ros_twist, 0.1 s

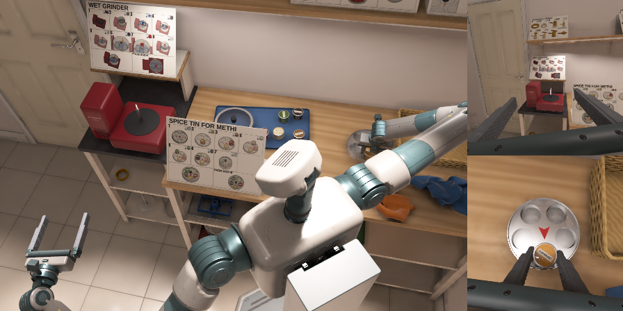R 383 -617 46, 25 -22 -94, -67 -74 0, 50. L 451 579 404, 87 -48 -7, -47 -87 12, 128. Base. Camera -349 321 1526, 55 -22 -81, -45 -89 -6

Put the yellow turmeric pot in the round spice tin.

right_twist: {linear: {x: 0.000, y: 0.000, z: 0.000}, angular: {x: 0.00, y: 0.00, z: 0.00}}
right_gripper: {position: 0.060}
left_twist: {linear: {x: 0.000, y: 0.000, z: 0.000}, angular: {x: 0.00, y: 0.00, z: 0.00}}
left_gripper: {position: 0.128}
cmd_vel: {linear: {x: 0.000, y: 0.000}, angular: {z: 0.00}}
